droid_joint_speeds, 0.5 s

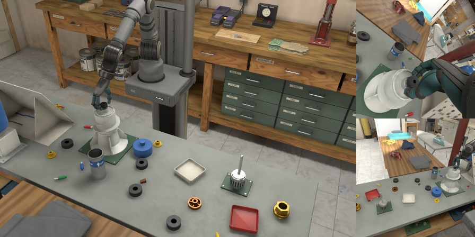R joints -17 8 -12 112 -15 31 30, 501 26 229, -10 3 -100, 97 -24 -10, 38, tips 13 14 104, 20 64 105, 5 65 105. Torso joints 575. Base. Camera 1407 796 1014, -73 -34 -60, -44 90 2

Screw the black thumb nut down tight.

[1.30, 0.33, 1.06, -0.39, 1.12, 0.64, -2.84, 0.52, 0.000, 0.000, 0.000, 0.000, 0.000, 0.000, 0.000, 0.000, 0.000, -0.001, 0.000, 0.000, 0.000]
